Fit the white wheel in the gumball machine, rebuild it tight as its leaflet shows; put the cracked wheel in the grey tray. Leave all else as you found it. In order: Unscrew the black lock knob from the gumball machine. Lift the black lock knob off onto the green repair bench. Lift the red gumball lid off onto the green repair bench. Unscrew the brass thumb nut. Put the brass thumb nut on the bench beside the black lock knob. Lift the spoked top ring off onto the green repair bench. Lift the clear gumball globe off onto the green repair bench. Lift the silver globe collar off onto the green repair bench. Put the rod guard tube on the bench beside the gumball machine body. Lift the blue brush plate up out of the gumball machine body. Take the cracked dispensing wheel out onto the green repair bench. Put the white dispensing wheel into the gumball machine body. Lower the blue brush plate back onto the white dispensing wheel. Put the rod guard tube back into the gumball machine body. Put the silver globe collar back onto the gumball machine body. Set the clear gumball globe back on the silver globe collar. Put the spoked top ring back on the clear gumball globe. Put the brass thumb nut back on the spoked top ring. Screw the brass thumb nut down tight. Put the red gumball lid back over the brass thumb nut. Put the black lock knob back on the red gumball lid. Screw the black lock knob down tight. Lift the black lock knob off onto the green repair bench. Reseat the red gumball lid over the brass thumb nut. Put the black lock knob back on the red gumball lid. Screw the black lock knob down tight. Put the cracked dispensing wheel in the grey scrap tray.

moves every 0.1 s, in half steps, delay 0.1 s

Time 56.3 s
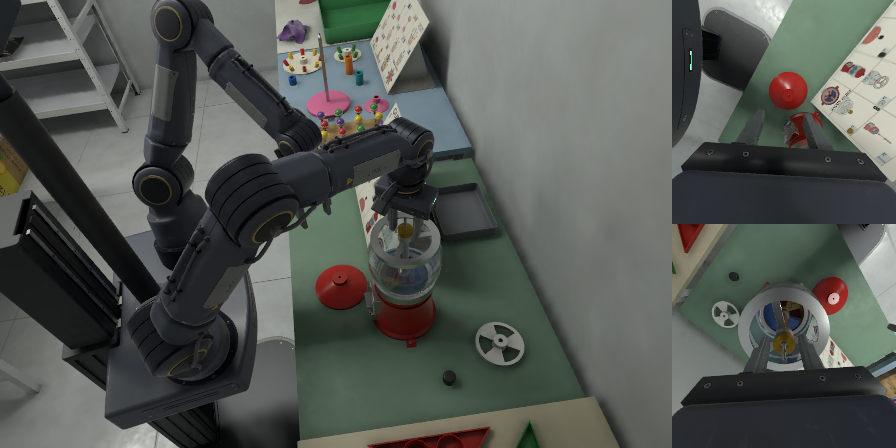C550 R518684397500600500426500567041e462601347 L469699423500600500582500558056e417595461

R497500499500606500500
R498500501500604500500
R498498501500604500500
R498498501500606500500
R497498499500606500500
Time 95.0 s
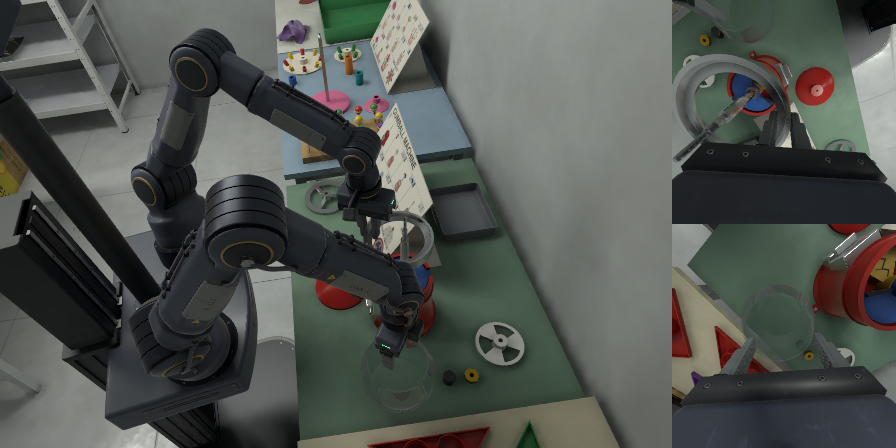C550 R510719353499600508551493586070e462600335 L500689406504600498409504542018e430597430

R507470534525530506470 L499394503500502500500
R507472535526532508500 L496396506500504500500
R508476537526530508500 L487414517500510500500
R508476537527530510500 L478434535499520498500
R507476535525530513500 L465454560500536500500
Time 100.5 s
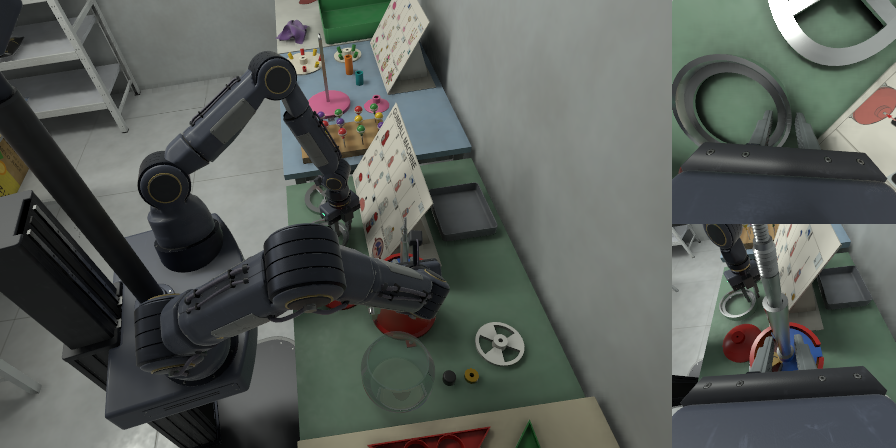C550 R518714399493564576600500509017e478616329 L479766468498600499582502558033e450634475

hold
hold
hold
R498480501 L498480501
R498456501 L498458501
R496428499 L501434496499494498500
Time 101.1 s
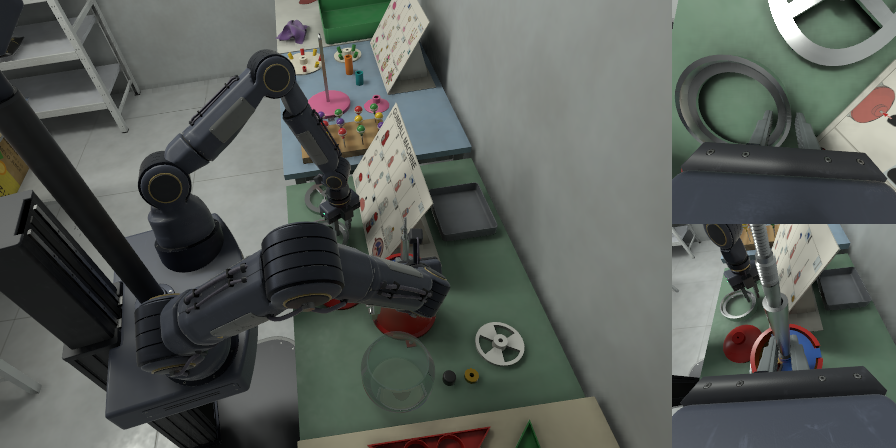C550 R518711399493564576600500509016e477615329 L479763468498600499582503558033e450633476

R497410499 L504422488497484499513
R497402499 L512426473491464497500
R498398501 L520440460484444495500
R498396501 L524452452480430496500
R498396501 L527460449479426499500
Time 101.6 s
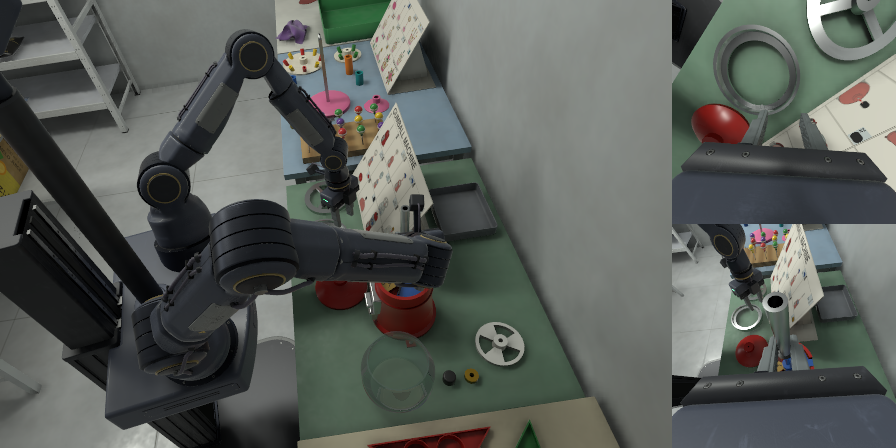C550 R518684399493565576600500509016e462601328 L483744460503599489553508584046e440619475

R497398499 L526464450477426501500
R499402498 L526464451476428504500
R501414497 L527464449473428507500
R508432493 L527464449471430507500
R522458484 L526462450471430509500
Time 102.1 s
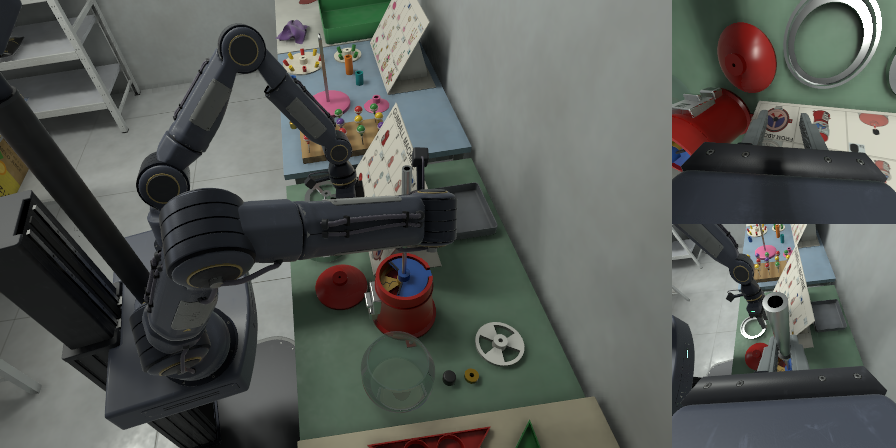C550 R519660398493565576600500509016e454596326 L491735447513595471487530594046e438615473

R537488473 L526462450470432512500
R556518459 L527462449468430517500
R569540448 L528464451466432519500
R569558448 L526462450464436520500
R561570455 L524462450464438520500
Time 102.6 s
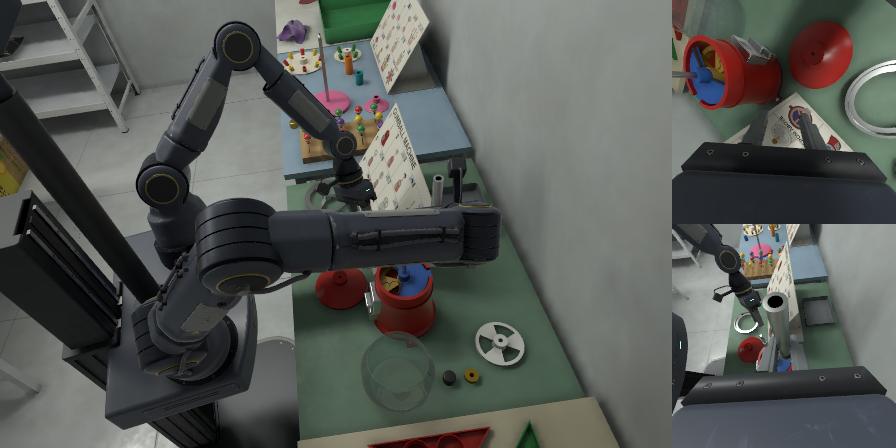C550 R534666387492564576600501509016e465604327 L498725433522587455430546555046e437613471

R547584464 L524462452464438525500
R535596472 L524462452461440528500
R523604482 L526460450459440530500
R513606489 L526462450459442530500
R506608494 L526462450458444533500
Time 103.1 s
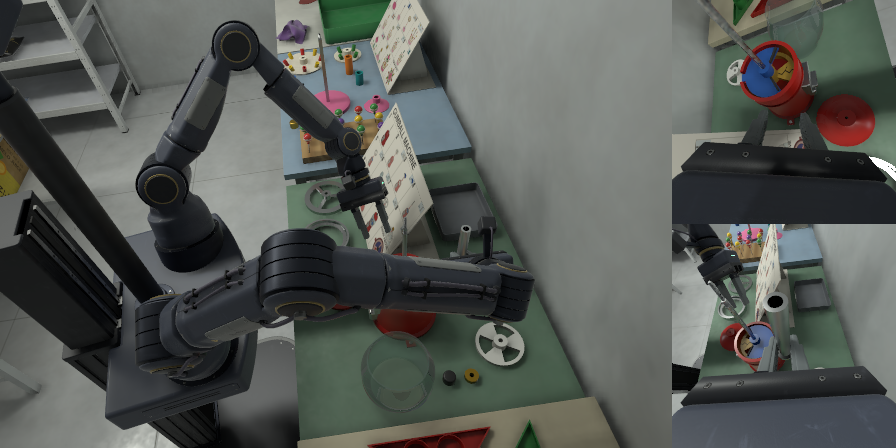C550 R544692381492564576600500509016e479617326 L506715420530575441405531491046e437612469

R504610494 L527466449458448533500
R505608496 L530480444463458529500
R504608494 L529496442472470524500
R504608494 L523506455483484514500
R503608495 L513510468493494504500
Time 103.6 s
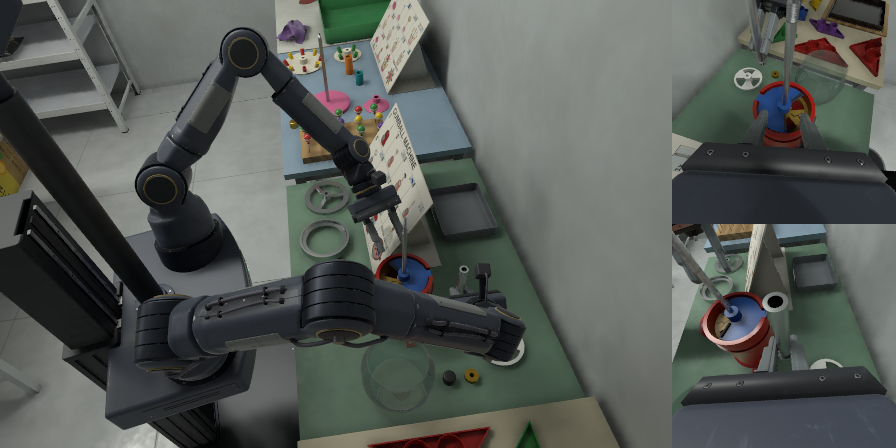C550 R545723379492564576600501509016e489635326 L514711405535565432411500454046e443616466

R503606497 L504508486
R503604497
R501590497
R499570498
R498548501
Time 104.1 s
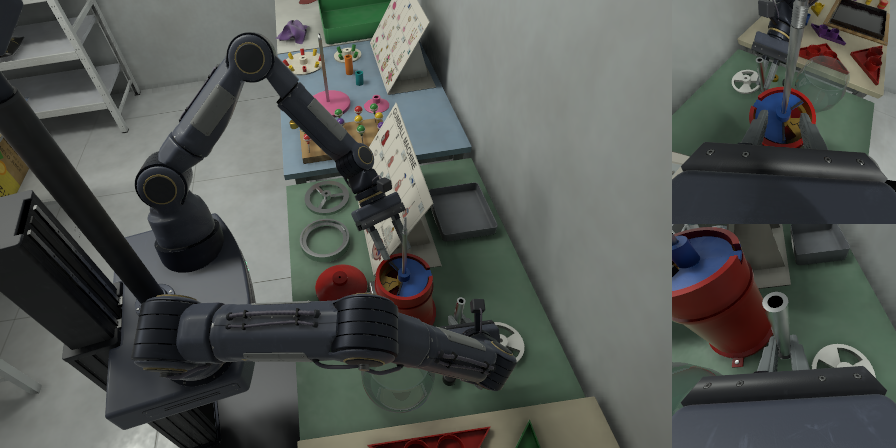C550 R546747378492564576600501509016e495652326 L515712403535564432411500454046e444617465

R498526501
R498510501
hold
hold
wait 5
R498504501 L502510493
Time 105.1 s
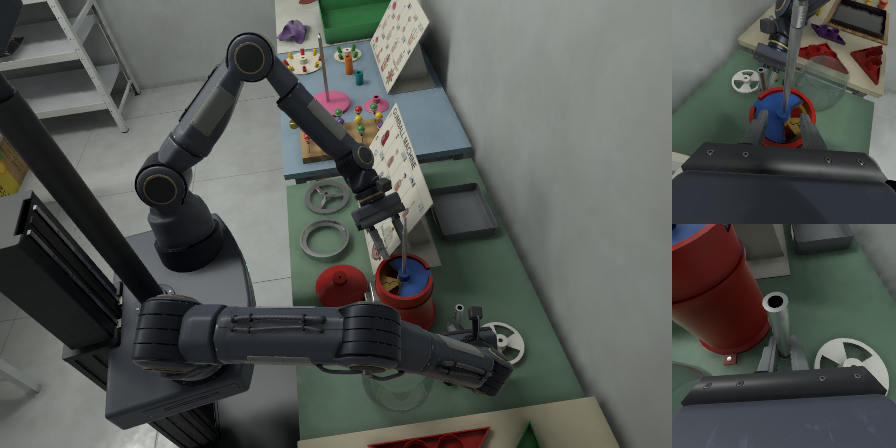C550 R546752378493564576600500509016e496658326 L514712404535564432411500454046e444617465

R498512501 L506520485
R497518499 L511530475
R497518499 L513534470
R500514500 L511532475
R500510500 L507526483
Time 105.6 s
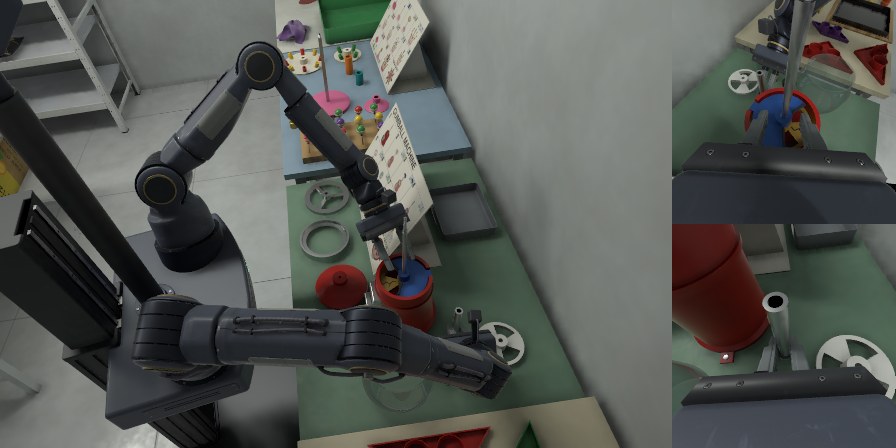C550 R547756378493564576600500509016e496663326 L517720398535564432411500454046e451624464

R498506501 L503518491
L501514496
hold
L498500501
hold
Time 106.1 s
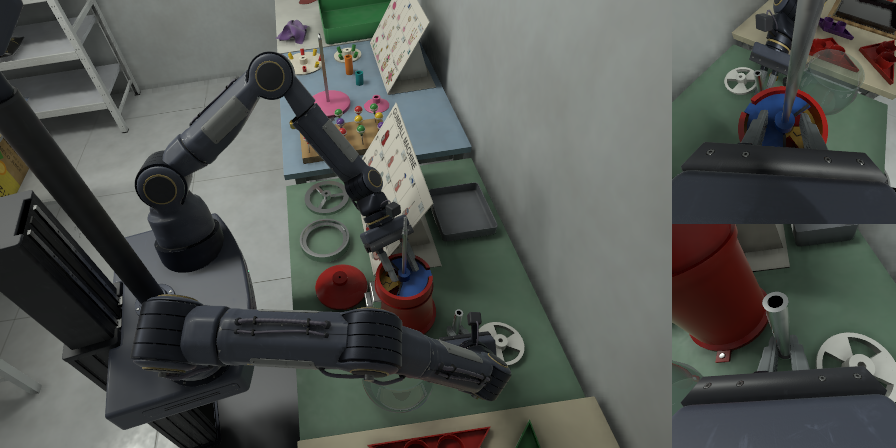C550 R547758378493564576600500509016e496664327 L519724396535564432411500454046e453627463

R498498501502500499524 L498498501500498500460
L498498501500498500460
L498498501500500500460
hold
L496500501500500500470
